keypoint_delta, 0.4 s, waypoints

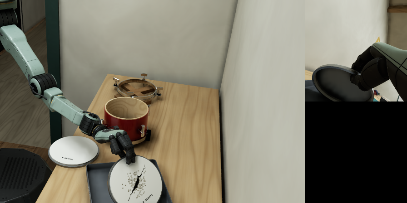R -4 903 1157, 51 52 -68, 32 -85 -42, 0, tips 21 47 146, 30 63 149, 11 62 147, -14 52 67. Base. Camera 1848, 5 49 87, 100 -9 0

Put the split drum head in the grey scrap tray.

R478540530502497498502497499t503523491i497487494m495486492r500500500 B500500500
